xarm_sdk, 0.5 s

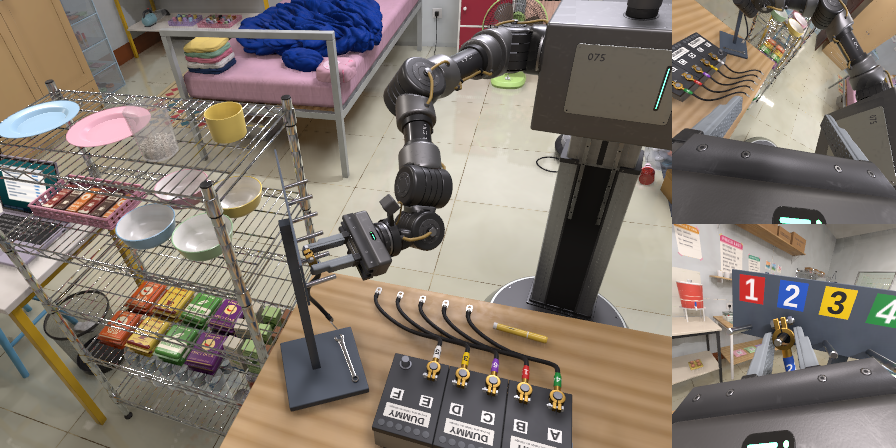R 840 -387 429, 80 -58 14, -59 -72 36, 28. L 374 131 537, 10 -86 -50, -88 -31 36, 110. Camera 1322 -12 1001, -64 -43 -64, -48 87 -11
right.set_servo_cartesian([839.8, -386.9, 429.2, 69.1, -67.1, 73.2])
right.set_gripper_position(217)
left.set_servo_cartesian([373.9, 131.0, 537.4, 144.5, -51.9, -41.1])
left.set_gripper_position(850)

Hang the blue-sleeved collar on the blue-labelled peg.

right.set_servo_cartesian([840.0, -386.8, 429.0, 69.1, -67.1, 73.2])
right.set_gripper_position(356)
left.set_servo_cartesian([373.7, 131.0, 537.5, 144.6, -51.9, -41.1])
